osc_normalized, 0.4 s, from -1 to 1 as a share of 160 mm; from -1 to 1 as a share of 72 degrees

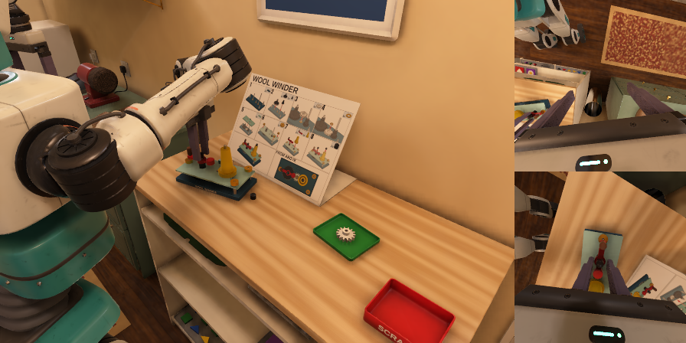R 530 -39 935, 0 0 -100, 100 -2 0, 32. L 362 369 1133, 0 0 -100, 0 100 0, 128. Base. Camera -193 -625 1454, 74 40 -54, 46 -89 -3

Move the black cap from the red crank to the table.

[0.000, 0.000, 0.000, 0.000, 0.000, 0.000, 1.00, 0.000, 0.000, 0.000, 0.000, 0.000, 0.000, -1.00, 0.000, 0.000, 0.000]
